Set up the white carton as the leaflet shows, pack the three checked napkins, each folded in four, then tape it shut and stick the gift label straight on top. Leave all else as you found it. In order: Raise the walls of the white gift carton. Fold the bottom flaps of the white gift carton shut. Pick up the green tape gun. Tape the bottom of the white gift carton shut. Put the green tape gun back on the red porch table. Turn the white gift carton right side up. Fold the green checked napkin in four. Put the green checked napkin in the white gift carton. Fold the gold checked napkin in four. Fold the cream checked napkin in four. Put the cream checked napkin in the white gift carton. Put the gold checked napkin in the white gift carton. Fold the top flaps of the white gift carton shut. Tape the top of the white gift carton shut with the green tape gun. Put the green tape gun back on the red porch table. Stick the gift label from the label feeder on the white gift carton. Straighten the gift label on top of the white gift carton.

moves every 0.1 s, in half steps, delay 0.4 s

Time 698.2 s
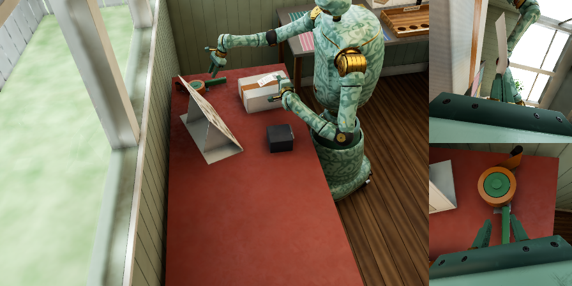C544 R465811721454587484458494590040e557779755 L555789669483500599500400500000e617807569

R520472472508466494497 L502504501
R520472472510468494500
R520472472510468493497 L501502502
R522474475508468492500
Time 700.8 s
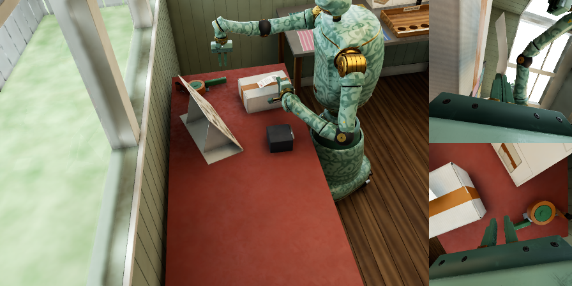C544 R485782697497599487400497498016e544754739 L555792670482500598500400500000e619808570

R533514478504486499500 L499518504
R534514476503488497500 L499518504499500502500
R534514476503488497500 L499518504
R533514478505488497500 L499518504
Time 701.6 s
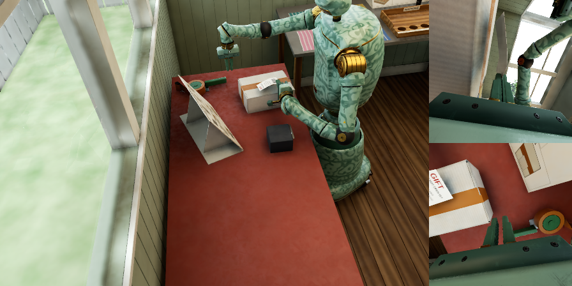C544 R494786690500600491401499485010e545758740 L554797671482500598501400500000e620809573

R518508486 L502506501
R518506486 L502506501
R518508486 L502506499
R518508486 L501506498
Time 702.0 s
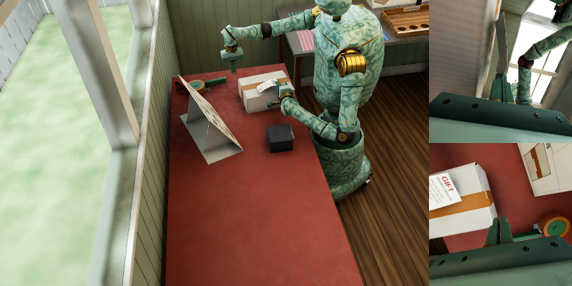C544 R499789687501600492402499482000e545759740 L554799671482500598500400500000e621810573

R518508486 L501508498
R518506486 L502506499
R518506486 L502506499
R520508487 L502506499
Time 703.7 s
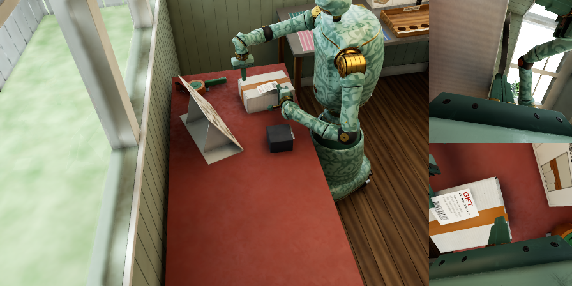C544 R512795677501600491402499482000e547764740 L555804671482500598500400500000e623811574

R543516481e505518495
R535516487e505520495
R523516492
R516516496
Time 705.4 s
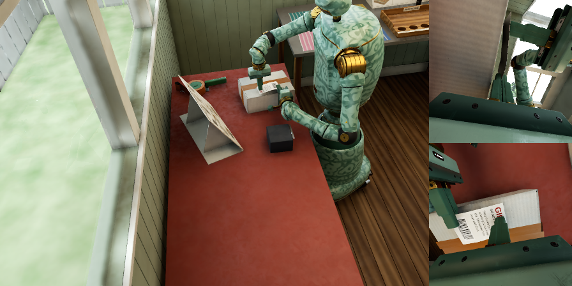C544 R532806669502600491401500483000e550773740 L555804670483500599500400500000e623811574

R501504498
R502504499
R502504501
R502506501
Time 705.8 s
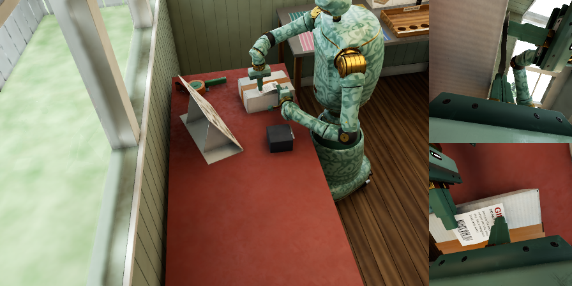C544 R532807669502600491401500483000e550774740 L555804670483500599500400500000e623811574

hold
hold
L501496502
R500504500 L503492503501502498514
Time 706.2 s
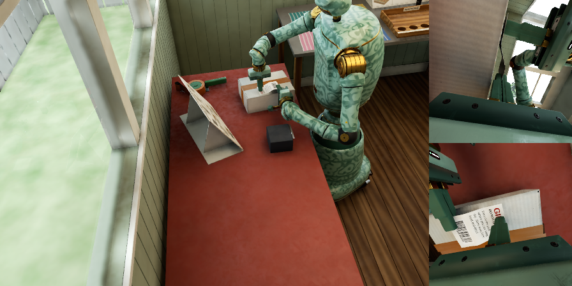C544 R533808668502600491401500483000e550774740 L555804670483500598500400500000e623811574

L501490502
L502490501
hold
L502498501500500500500
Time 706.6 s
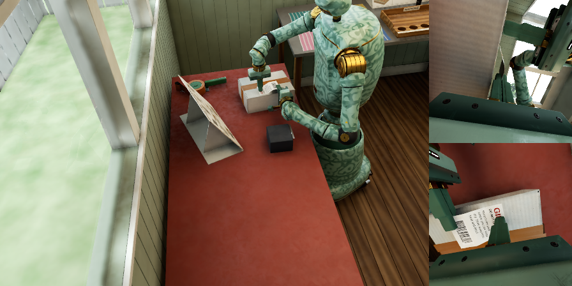C544 R533808668502600491401500483000e551774740 L555804670482500598500400500000e623811574

L508498502
L515498504
L520498504
L520500504
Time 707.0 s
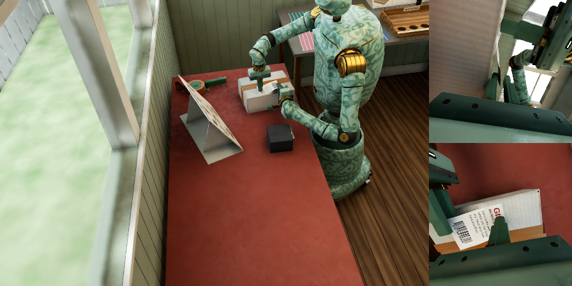C544 R532808668502600491401500483000e551774740 L555802670483500599500400500014e623810573

L520500504
L518500503
L518500503
L518500503
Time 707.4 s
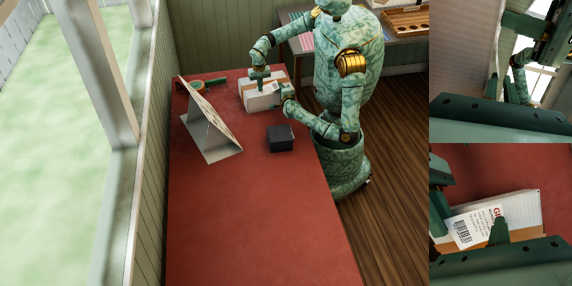C544 R533808668502600491401500483000e551774740 L558802671483500599500400500014e625810573

L518500503
L518500503
L512500503
hold
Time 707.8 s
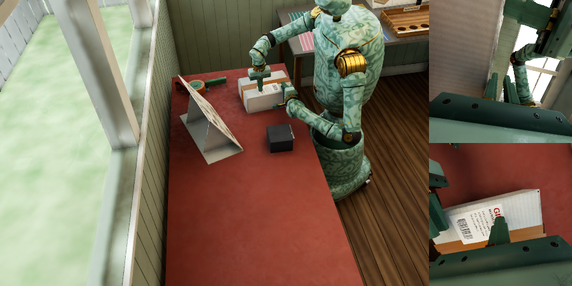C544 R533808668502600491401500483000e551774740 L562802671483500599500400500014e628810572

R500506500
hold
R500504500
hold
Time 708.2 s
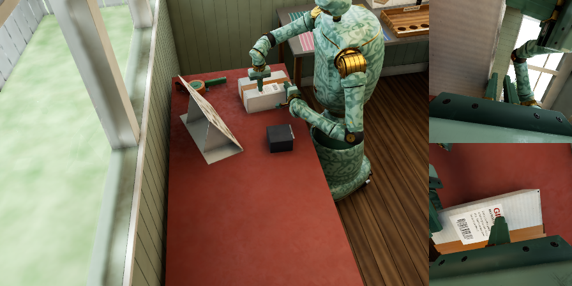C544 R533808668502600491401500483000e550774740 L566802672483500599500400500014e630810572

hold
L498500499
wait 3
L500502500
L500506500e508502508
L500506500
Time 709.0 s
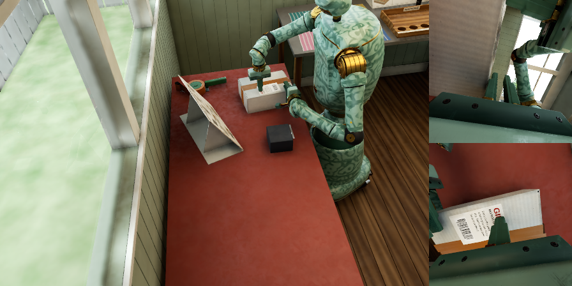C544 R533808668502600491401500483000e550774740 L565802672483500599500400500014e630810572

L500508500
hold
R500506500
hold
hold
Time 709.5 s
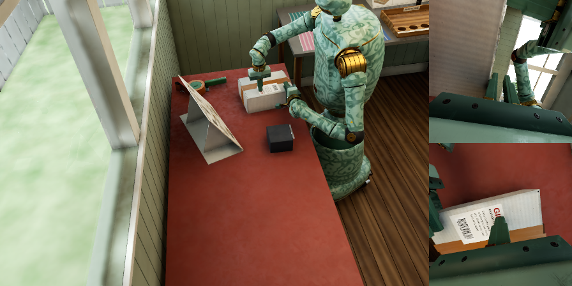C544 R533808668502600491401500483000e551774739 L565803672483499599500400499013e631810573

R506504502
R516504502
R526504505
R527504506
R527504506
R530504504
R530504504
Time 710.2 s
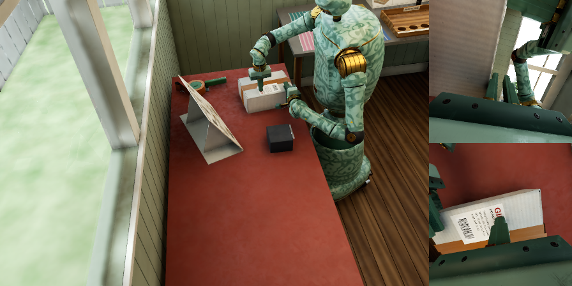C544 R534808668501600491401500483000e551774740 L565803672483499599500400499012e631810573

R527504506
R527504506
R528504504
R528504504 L498506499
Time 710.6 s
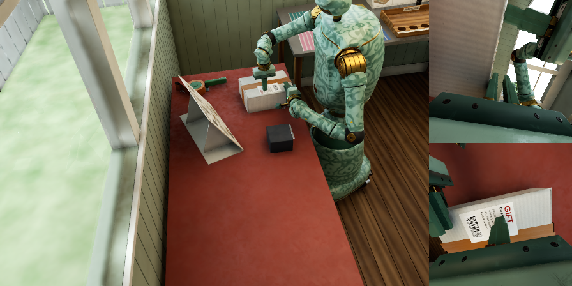C544 R539808670501600491401499483000e551774743 L565803672483499599500400499012e631810573

R527504506
R527504506
R527504506
R526504505
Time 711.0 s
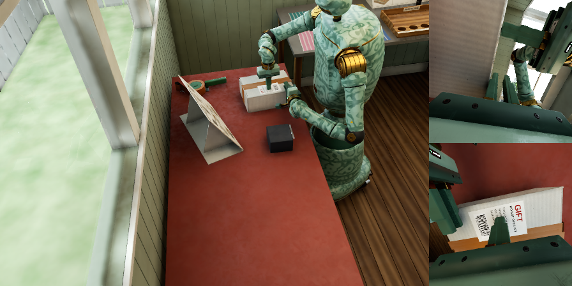C544 R545808671501600491401499483000e551773744 L566803672483499599500400499012e631810573

R526504503
R522504502
R512504501
hold
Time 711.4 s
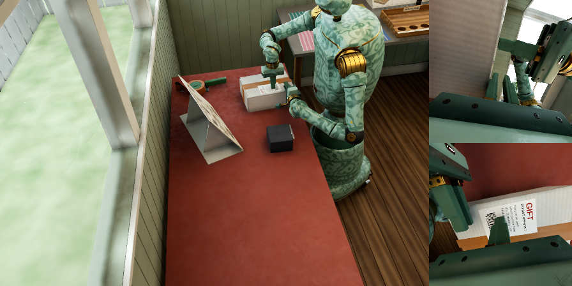C544 R550808672501600491401499483000e551773746 L566803672483499599500400499012e631810573

hold
hold
R500498500 L499498498
R500492500 L499490498
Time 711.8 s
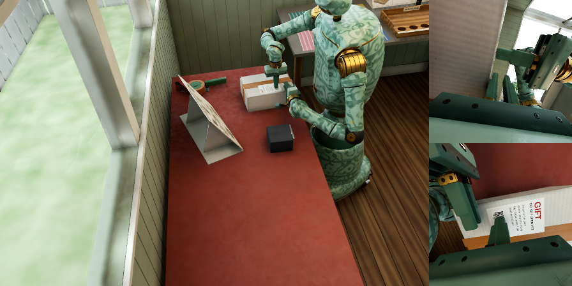C544 R554808672501600491401499483000e551772747 L565803672483499599500400499012e631810573

R500486500 L501484498
R498484499500500500520 L502482499500500500503
R491490493 L507482490
R485496487500502500540 L512480480500500500505
R482500484 L515480475
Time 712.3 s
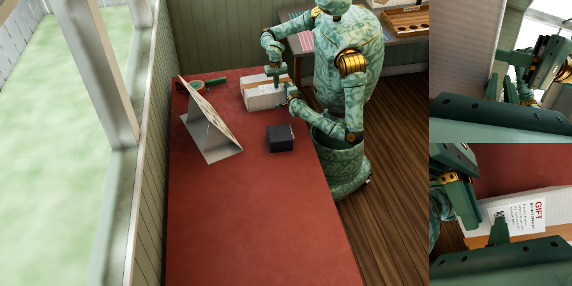C544 R554807672502600491401500483000e551772747 L565802672483500599500400500014e631810572

R480500484500502500520 L516480473500500500503
R479498486 L515480475
R481498486500502500520e499506483 L513482475500500500503
R481500486500504500500 L515482475
